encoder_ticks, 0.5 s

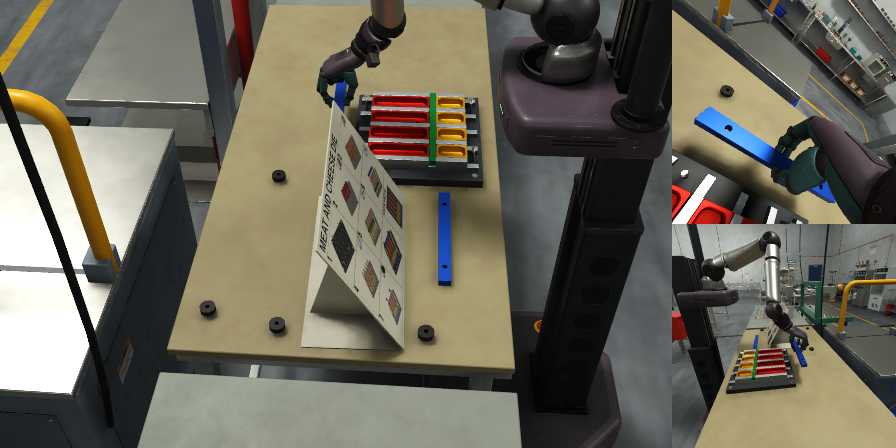R joints 15 72 -34 98 -57 -50 47, 490 -268 959, 1 0 -100, 100 -1 1, 19, tips 15 27 124, 24 61 125, 8 61 125, -10 41 57, -22 41 51. Torso joints 933. Base. Camera 324 1269 2058, 9 -71 -70, -100 -9 -3
2216,2868,1665,3166,1400,1479,2578,19,15,27,124,24,61,125,8,61,125,-10,41,57,-22,41,51,933,0,0,2048

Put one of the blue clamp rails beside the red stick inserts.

2235,2895,1661,3255,1463,1401,2466,5,18,50,117,22,51,122,5,49,120,-10,44,55,-22,42,50,934,0,0,2048
